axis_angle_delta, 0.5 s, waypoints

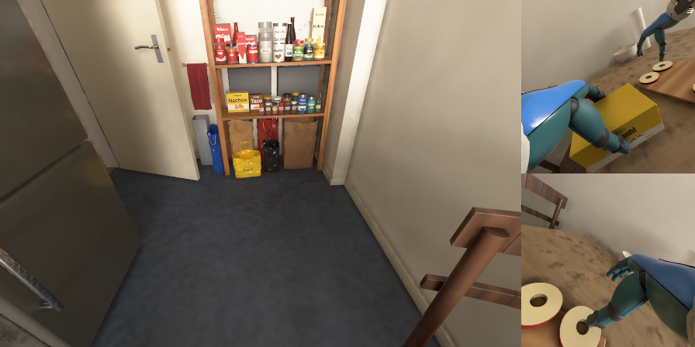R 655 -42 805, 23 25 -94, 92 24 30, 83, tips 15 -3 124, 21 96 125, 4 96 125. L 448 199 819, 23 -27 -94, -97 0 -24, 88, tips 15 3 125, 21 -103 124, 4 -98 126. Base. Camera 344 522 1103, 1 83 -56, 100 -3 -3

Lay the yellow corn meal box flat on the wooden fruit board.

right position: -5.4 -6.7 2.9; rotation: 0.28 0.63 0.72 0.6; gripper: 8.3; thumb: 0.0 -0.1 0.0; middle: 0.0 0.0 0.0
left position: 0.0 0.0 0.2; rotation: -0.16 -0.15 -0.98 0.8; gripper: 7.4; thumb: 0.1 -3.7 -0.2; index: -0.1 1.7 0.3; middle: 0.0 1.2 -0.1
base: 0.0 -0.1 0.0
